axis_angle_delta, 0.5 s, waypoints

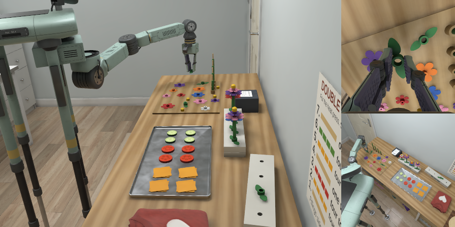R 823 300 906, 0 0 -100, 74 -67 0, 19. Base. Camera 196 -1558 1479, 23 89 -40, 96 -28 -7

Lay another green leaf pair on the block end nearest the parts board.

position: -2.4 -1.0 12.1; rotation: 0.00 0.00 1.00 31.1; gripper: 1.4
base: 0.0 0.0 0.0
